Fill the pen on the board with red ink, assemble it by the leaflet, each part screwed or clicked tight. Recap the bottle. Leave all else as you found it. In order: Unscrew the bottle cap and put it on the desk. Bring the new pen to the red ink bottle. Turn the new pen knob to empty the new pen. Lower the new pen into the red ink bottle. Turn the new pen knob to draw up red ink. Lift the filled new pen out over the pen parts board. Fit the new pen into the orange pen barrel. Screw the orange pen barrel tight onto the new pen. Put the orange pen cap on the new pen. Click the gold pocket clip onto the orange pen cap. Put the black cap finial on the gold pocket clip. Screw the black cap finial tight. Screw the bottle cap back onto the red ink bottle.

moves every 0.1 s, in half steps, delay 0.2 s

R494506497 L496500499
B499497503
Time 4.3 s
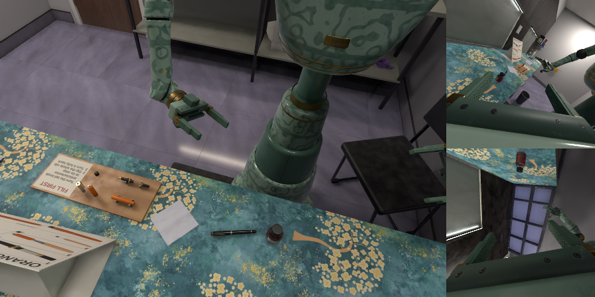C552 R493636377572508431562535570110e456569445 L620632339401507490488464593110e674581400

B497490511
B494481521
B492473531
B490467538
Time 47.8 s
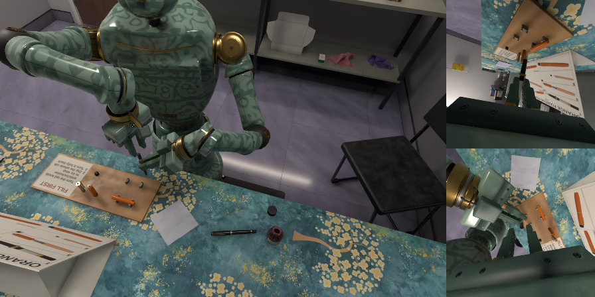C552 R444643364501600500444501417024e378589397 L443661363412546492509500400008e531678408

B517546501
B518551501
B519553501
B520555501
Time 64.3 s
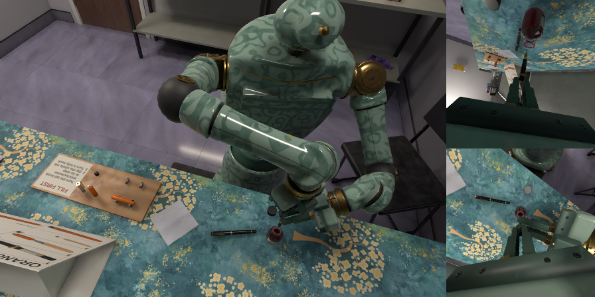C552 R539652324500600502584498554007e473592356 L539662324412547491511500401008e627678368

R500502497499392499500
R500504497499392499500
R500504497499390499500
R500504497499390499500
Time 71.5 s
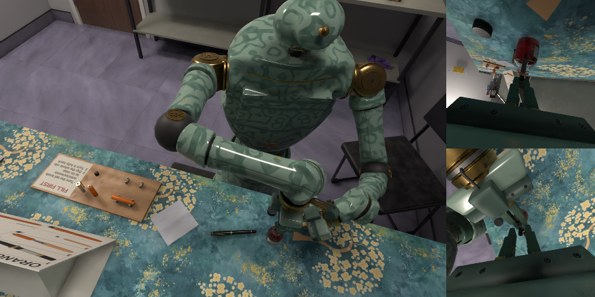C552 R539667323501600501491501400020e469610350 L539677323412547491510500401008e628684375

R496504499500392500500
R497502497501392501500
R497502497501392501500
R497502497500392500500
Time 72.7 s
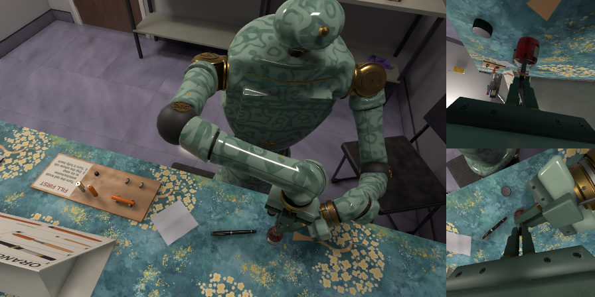C552 R539667324500600502587501450007e471605351 L539677323412547491510500401008e628684375

R499504499500608500500
R499502499500608500500
R499502499501608499500
R499504499500608497500
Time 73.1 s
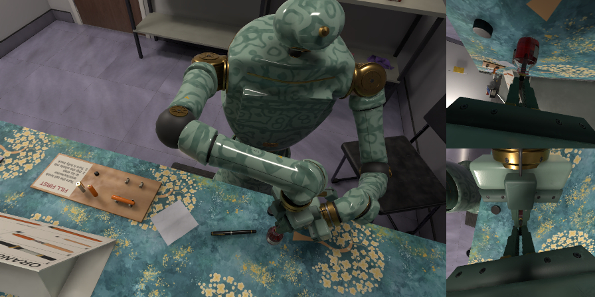C552 R539667324500600501522501403007e470608351 L539677323412547491510500401008e628684375

R499504499500600500500
R499504499501562499500
R499504499501522499500
hold
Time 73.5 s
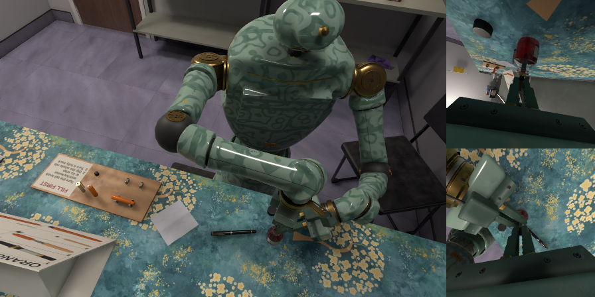C552 R539667324501600501449501414007e470611350 L539677323412547491510500401008e628684374

R499502499
R499502499501498499513
R499502499501494499500
R497504497501484499500
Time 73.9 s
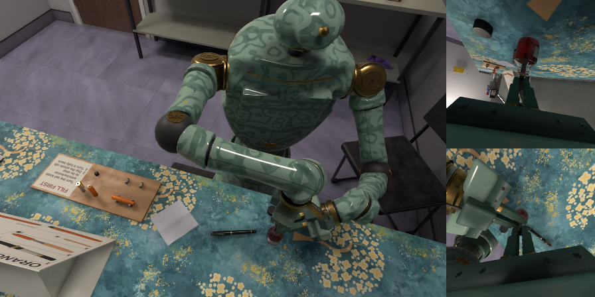C552 R539667324501600501445501416009e469612350 L539677323412547491510500401008e628684374

R497504497500448500500
R499502499500412500500
R499502499501394499500
R497504497501392499500
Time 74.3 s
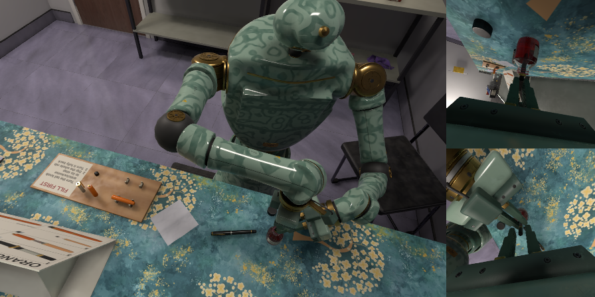C552 R539667324501600501472501404020e469611350 L539677323412547491510500401008e628684375

R497504497500392500500
R497502497500392500500
R497502497500392500500
R497504497500394500500
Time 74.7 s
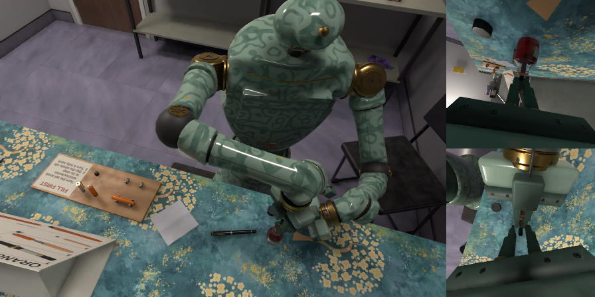C552 R539667324500600502551502414020e470608351 L539677323412547491510500401008e628684375

R499504499501392499500
R499504499501392499500
R497502497500390500500
R497502497500392500500
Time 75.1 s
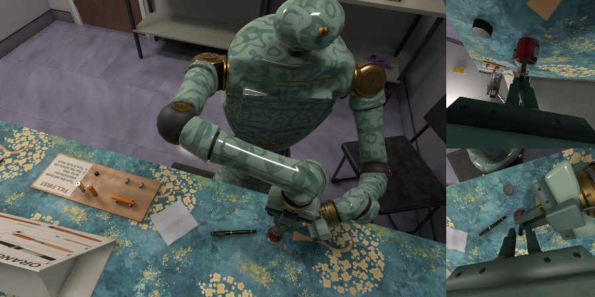C552 R539667324500600502598501479020e471605351 L539677323412547491510500401008e628684375

R497502497501394499500
R497504497501392499500
R497504497501392499500
R497502497500392500500
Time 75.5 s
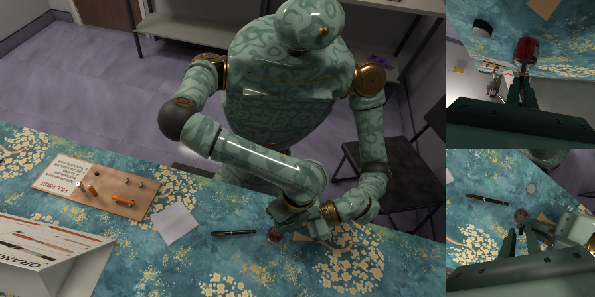C552 R539667323499600501582500558020e472603352 L539677323412547491510500401008e628684375

R499502496500392500500
R499504499501390499500
R499504499501392499500
R497502497500394500500
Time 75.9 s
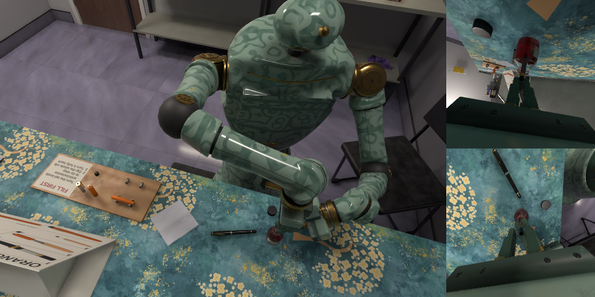C552 R539667323499600500512500599020e472601352 L539677323412547491510500401008e628684375

R499502499500392500500
R499502499501392499500
R497504497501392499500
R497504497500394500500
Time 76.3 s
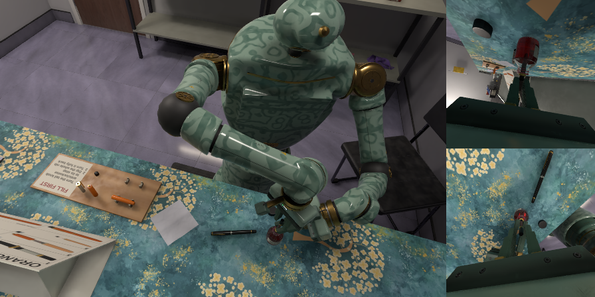C552 R540667323500600499435500576020e472600353 L539677323412547491510500401008e628684375

R499504499501392501500
R499502499501392501500
R499502499501392499500
R499504499501400499486
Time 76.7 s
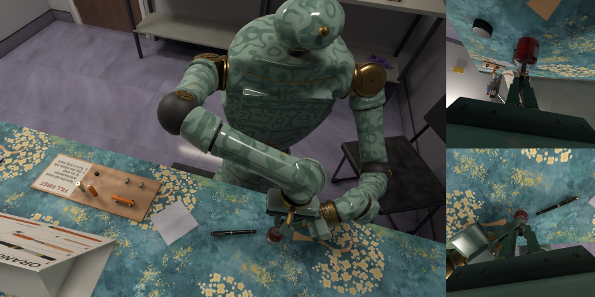C552 R540667323500600500400500504020e472599353 L539677323412547491510500401008e628684375

R497504497500444500500
R499502496500494500500
R497502497500548500500
R497502497500590500500
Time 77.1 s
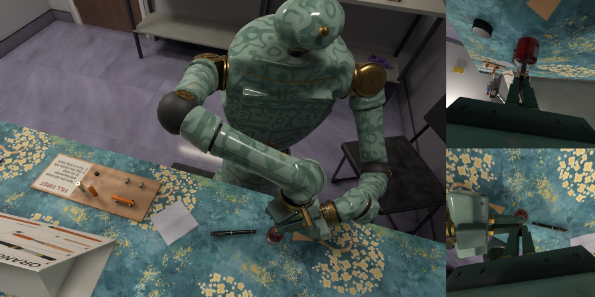C552 R540667323501600500413501450008e472599353 L539677323412547491510500401008e628684375

R497502497500604500500
R499502499500606500500
R499504499500608500500
R497504497500608500500
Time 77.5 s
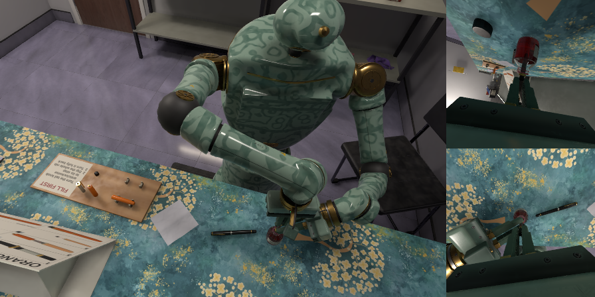C552 R539667323500600500401500514008e472599353 L539677323412547491510500401008e628684374

R497502497499608499500
R497502497499610499500
R499502499500608500500
R497502497500606500500
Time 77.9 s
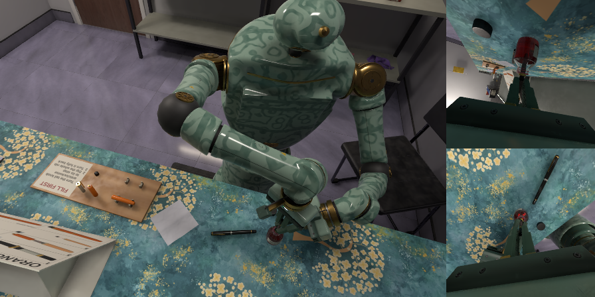C552 R539667323500600500444500583008e472600353 L539677323412547491510500401008e628684374

R499502496499608499500
R497502497499608499500
R497502497500608500500
R499504499500610500500
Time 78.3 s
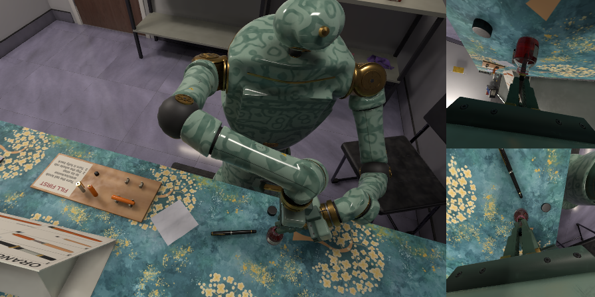C552 R539667323499600500522500597008e472601352 L539677323412547491510500401008e628684374

R499504499500610500500
R497502497500608500500
R497502497500608500500
R497502497500608500500
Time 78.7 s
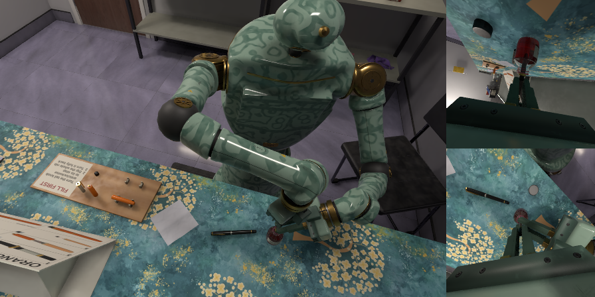C552 R539667324499600502587500549008e472603352 L539677323412547491510500401008e628684374

R499502499500606500500
R499502499500608500500
R499502499500608500500
R497504497500608500500
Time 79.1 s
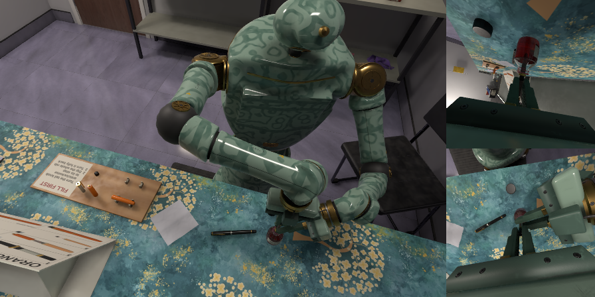C552 R539667324500600502595501469008e471605351 L539677323412547491510500401008e627684374

R497504497500608500500
R499502499500608500500
R499502499501608499500 L499502499
R499502499501608499497
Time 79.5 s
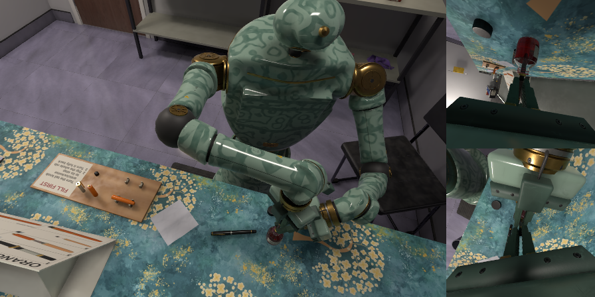C552 R539667324501600501541501409008e470608351 L539677323412547491510500401008e627684374

R497502497500608500504
R497504497500600500500
R499504499500564500500
hold
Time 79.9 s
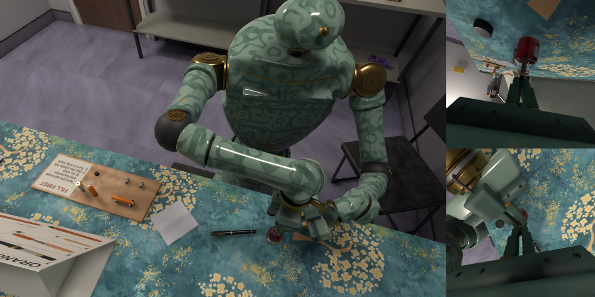C552 R539667324501600501462501408008e469611350 L539677324412547491510500400009e628684374

hold
R499502496501500499500
hold
hold
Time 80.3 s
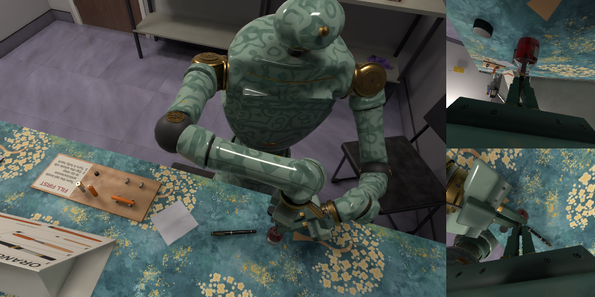C552 R539667324501600501446501416008e469612350 L539677323412547491510500401008e628684375

hold
R499504499500500500516
hold
hold
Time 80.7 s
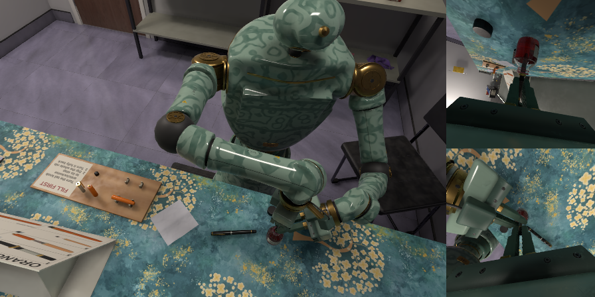C552 R539667323501600501446502416009e469612350 L539677323412547491510500401008e628684374

hold
R497498497
R497488497
R492472500500494500500
R479456504500480500500
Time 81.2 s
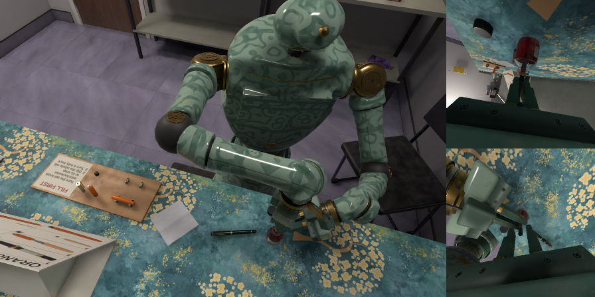C552 R540666323501600501446501416024e469612350 L539677324412547491510500401008e628684375

R458448512500460500500 L497500497
R434444519500440500500 L497494497
R421444521499424499500 L497480497
R421448521499414499500 L499462499
